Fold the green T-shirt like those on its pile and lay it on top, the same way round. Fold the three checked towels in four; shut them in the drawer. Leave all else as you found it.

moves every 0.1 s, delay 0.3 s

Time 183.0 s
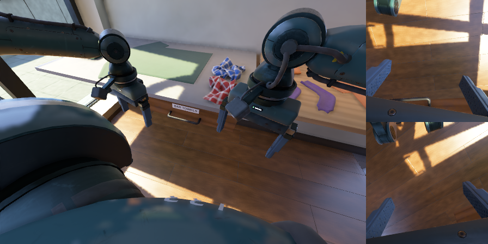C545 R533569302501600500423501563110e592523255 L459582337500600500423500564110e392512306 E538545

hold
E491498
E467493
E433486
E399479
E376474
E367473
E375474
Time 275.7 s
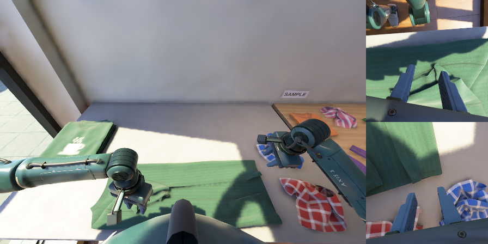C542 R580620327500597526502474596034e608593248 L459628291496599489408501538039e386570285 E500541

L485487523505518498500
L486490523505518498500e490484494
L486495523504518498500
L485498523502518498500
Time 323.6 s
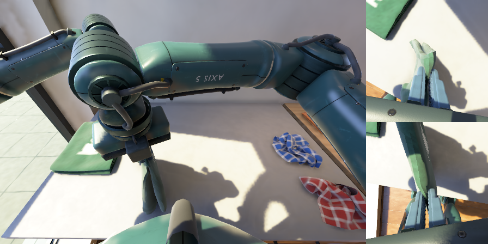C542 R475565298498598521591493541007e549519308 L454565343498598521591493540008e391534296 E500541

R502485514504488495500e501488495 L488485502503487495500e490489489
R503488516504487495500e504488495 L489487503503488496500
R504489518504487496500e507484493 L489488504504488496500
R506488519504488496500 L490489504504487496500
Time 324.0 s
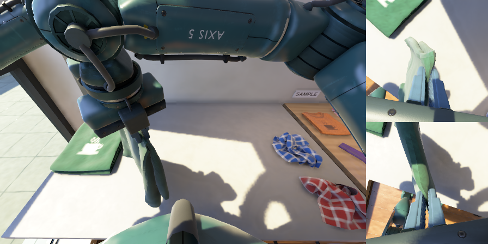C542 R475556303501597525582485556007e548511305 L447556343501597525582485556007e386530291 E500541

R507489521504488496500 L491490504504487496500
R507491523504488496500 L491490506504488496500
R508492525504488495500 L492491507504488496500
R508493525504488495500 L492492507504487495500
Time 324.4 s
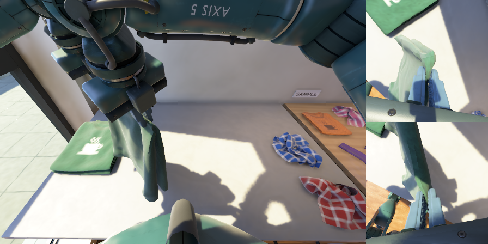C542 R477551311503595530569477568007e551506303 L442551345502595530569477568007e384528289 E500541

R508493526504487496500 L493493507504487495500
R507494527504487496500 L494495508504488496500
R507496528505488496500 L495496509504488496500
R505497529505488495500 L496497509504488496500
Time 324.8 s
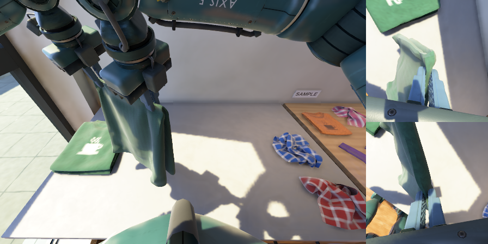C542 R480547321503594535555469578007e555507303 L439547348503593536554468578007e382528287 E500541

R504498530505488495500 L497498509505488495500
R503499531506489495500 L498499512506489495500
R503499533508490495500 L498499514507490494500
R503499535509491494500 L499499517508491494500
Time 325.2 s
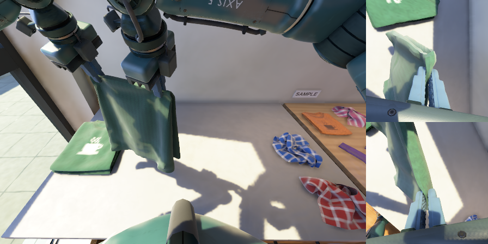C542 R483546333502591541538461584007e557508303 L437546352502591542538461584007e382529287 E500541

R503499537509491494500 L498499519508491494500
R503500539508491494500 L498499522508490495500
R502500540508491494500 L499499523508490495500
R502500537508491495500 L499500522508492495500
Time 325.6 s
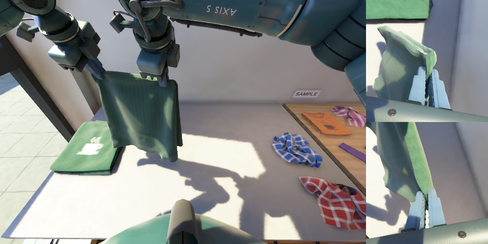C542 R484545345503587550524451584007e557509304 L437545357503587550524451584007e381530287 E500541

R501500533507492496500 L499500519507493495500
R501500526505494496500 L499500514505494496500
R500500518504496497500 L500500510504496498500
R500500509 L500500505502498499500
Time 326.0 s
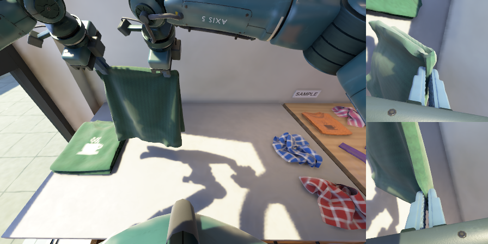C542 R486545363502580560507440579006e555511305 L436545367502580560507440579007e383532289 E500541

hold
L500499500
hold
hold
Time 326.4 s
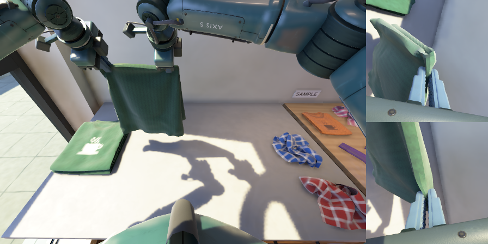C542 R486545370502577564501436577006e554512305 L436545371502577564502436577007e384533289 E500541

hold
hold
hold
hold
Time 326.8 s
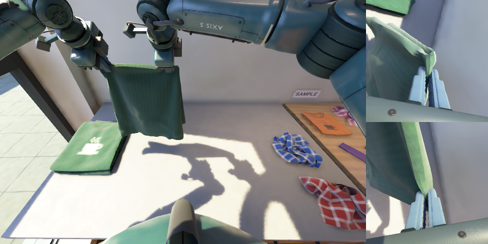C542 R486545370502577564501436577006e554512305 L436545371502577564502436577007e384533290 E500541

hold
hold
hold
hold
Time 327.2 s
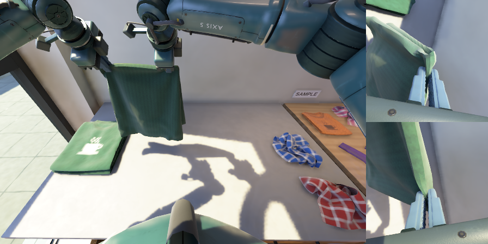C542 R486545370502577564501436577006e554512305 L437545371502577564502436577007e384533290 E500541

hold
hold
hold
hold
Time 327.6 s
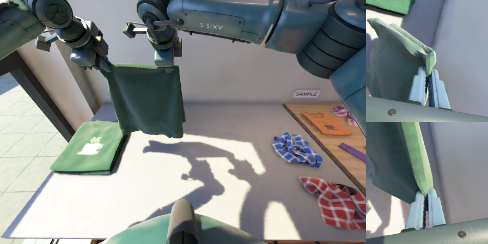C542 R486545370502577564501436577006e554512305 L436545371502577564502436577007e384533290 E500541

hold
hold
hold
hold
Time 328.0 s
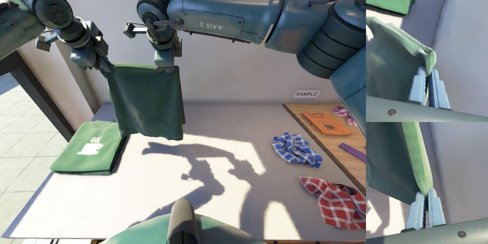C542 R486545370502577564501436577006e554512305 L436545371502577564502436577007e384533290 E500541

hold
hold
hold
hold
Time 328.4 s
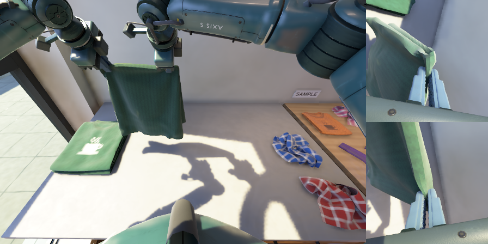C542 R486545370502577564501436577006e554512305 L436545371502577564502436577007e384533290 E500541

hold
hold
hold
hold
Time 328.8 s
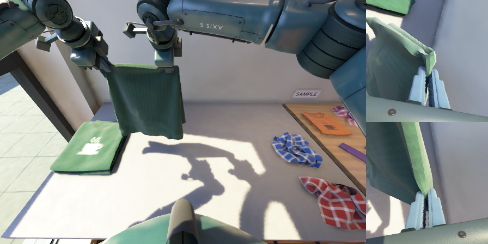C542 R486545370502577564501436577006e554512305 L436545371502577564502436577007e384533290 E500541

hold
hold
hold
hold
hold
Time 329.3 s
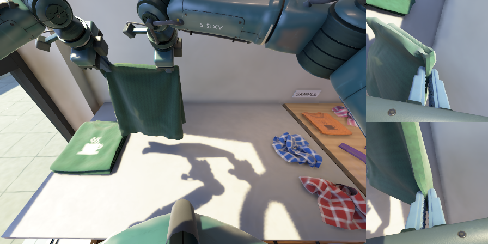C542 R486545370502577564501436577006e554512305 L436545371502577564502436577007e384533290 E500541

B500501500
B500504500
B500509500
B500515500
B500520500
B500525500
B500529500
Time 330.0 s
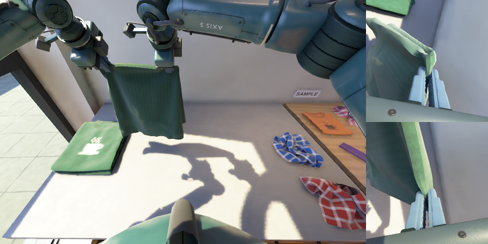C542 R486545370502577564501436577006e553512305 L436545371502577564502436577007e382533290 E500541

B500532500
B500534500
B500537500
B500538500
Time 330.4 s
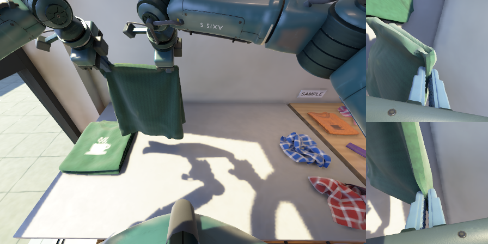C542 R486545370502577564501436577006e554512305 L436545371502577564502436577007e383533290 E500541

B500538500
B500537500
B501535500
B501533500
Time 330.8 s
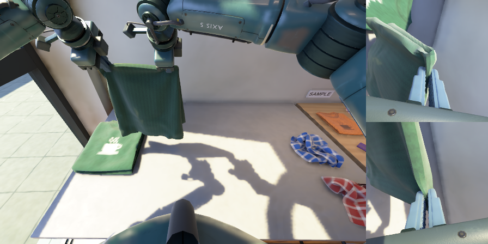C542 R486545370502577564501436577006e554512305 L436545371502577564502436577007e384533290 E500541

B500530500
B500527500
B500522500
B500517500
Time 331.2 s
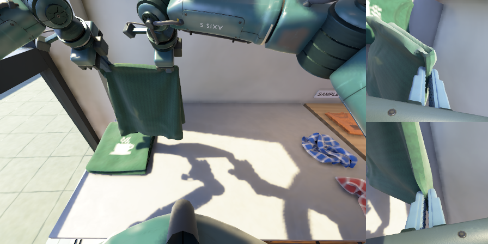C542 R486545370502577564501436577006e553512305 L436545371502577564502436577007e382533289 E500541

B500512500
B500506500
hold
B500501500
